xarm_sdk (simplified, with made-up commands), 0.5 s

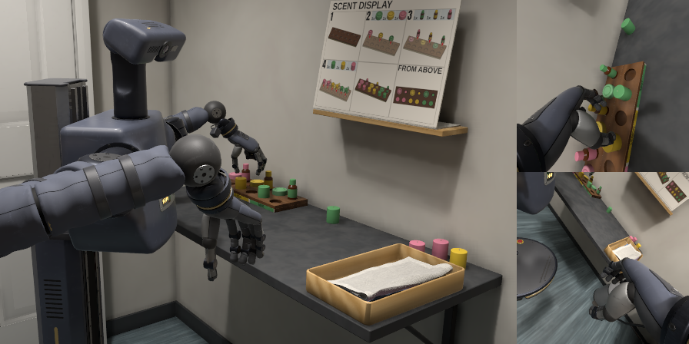R 304 -323 973, 0 0 -100, 39 92 0, 62, tips 15 9 125, 21 85 125, 4 85 126, -13 86 122, -27 88 109. L 233 634 899, 0 24 -97, -100 1 0, 54, tips 15 -13 124, 24 -81 125, 6 -81 125, -10 -40 66, -22 -39 60. Base. Camera 436 -1190 1342, -9 97 -24, 100 9 1
right.set_servo_cartesian([303.9, -323.5, 972.7, 180.0, -0.1, 156.8])
right.set_gripper_position(548)
right.move_thumb(15.0, 8.5, 124.6)
right.move_index(21.1, 85.4, 125.4)
right.move_middle(4.2, 85.5, 125.5)
right.move_ring(-12.7, 86.0, 121.6)
right.move_little(-27.2, 88.0, 109.2)
left.set_servo_cartesian([232.8, 633.9, 899.3, 179.8, 14.0, -90.9])
left.set_gripper_position(475)
left.move_thumb(15.2, -12.6, 124.4)
left.move_index(24.0, -81.3, 125.1)
left.move_middle(6.5, -81.2, 125.4)
left.move_ring(-9.9, -40.3, 66.0)
left.move_little(-21.5, -39.0, 59.8)
base.move(0.0, 0.0, 0.0)

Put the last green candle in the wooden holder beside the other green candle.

right.set_servo_cartesian([304.0, -323.5, 972.8, 179.9, -0.1, 156.9])
right.set_gripper_position(551)
right.move_thumb(15.1, 8.8, 124.6)
right.move_index(21.1, 85.6, 125.4)
right.move_middle(4.2, 85.6, 125.6)
right.move_ring(-12.6, 86.2, 121.7)
right.move_little(-27.1, 88.0, 109.2)
left.set_servo_cartesian([280.3, 579.5, 902.5, 180.0, 13.9, -92.7])
left.set_gripper_position(492)
left.move_thumb(15.3, -12.3, 124.4)
left.move_index(24.0, -81.9, 125.1)
left.move_middle(6.5, -81.4, 125.4)
left.move_ring(-10.0, -40.4, 65.3)
left.move_little(-21.3, -38.9, 59.8)
